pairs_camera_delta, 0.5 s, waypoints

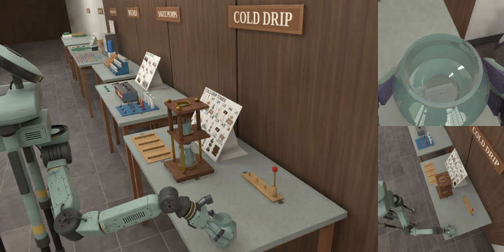R 129 375 1148, 80 50 32, 15 36 -92, 100. Base. Camera 854, -7 -92 -38

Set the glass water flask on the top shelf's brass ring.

position x=-1 y=-20 z=-8 rotation rx=+0.4 ry=-0.1 rz=+0.2 grip=-8 | base forward=+0 left=+0 turn_left=+0.0
